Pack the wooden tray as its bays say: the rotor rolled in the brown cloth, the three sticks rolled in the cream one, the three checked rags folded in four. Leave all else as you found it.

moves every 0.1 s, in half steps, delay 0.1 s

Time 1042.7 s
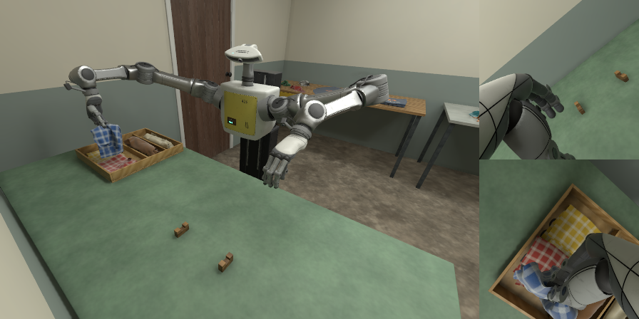C530 R345594492562565456447576537000t517543636i525556636m508558637r489551631e369546582 L532594394487598485564520574064t512489634i525409635m507409635r488409631e631539467

Rt505536483
Rt505536483
Rt505536483
R506508499500502500500t505536483
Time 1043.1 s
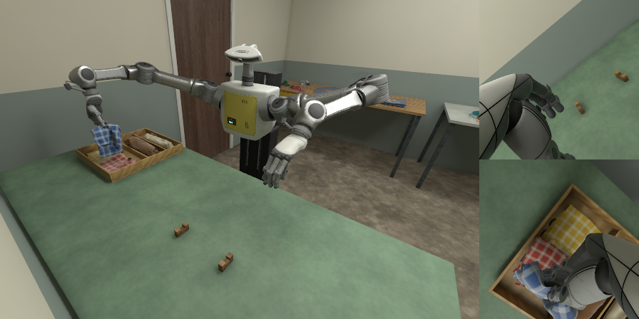C530 R345594492562565456447576537000t517543636i525556636m508558637r489551631e369546582 L532594394487598484564520574064t512489634i525409635m507409635r488409631e631539467

R511520499t505536483
R511526499500504500500t505536483
R508526499t505536483
R507522500500504500500t505536483
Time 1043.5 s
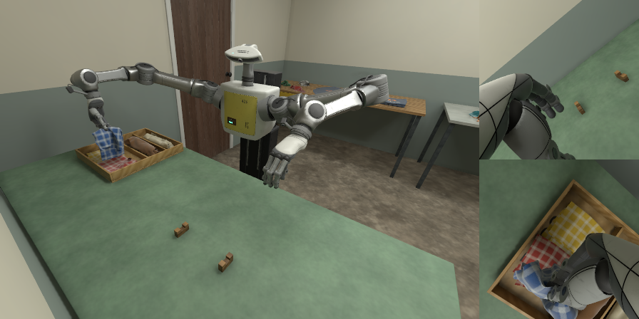C530 R346597491561565455447576538000t517543636i525556636m508558637r489551631e368548583 L532594394487598485564520574064t512489634i525409635m507409635r488409631e631539467

R503520502t505536483
R499518504t505536483
R496516505t505536483
R492514507t505536483
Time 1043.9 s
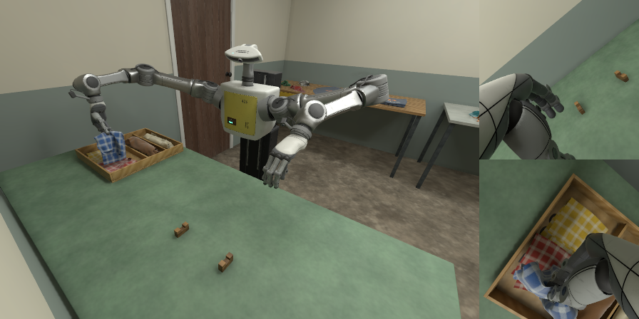C530 R347602491560565454448576539000t517543636i525556636m508558637r489551631e368549583 L532594394487598485564520574064t512489634i525409635m507409635r488409631e631539467

R489512511t505536483e500502497
R485512516t505536483
R483510515t505536483
R483510515t505536483
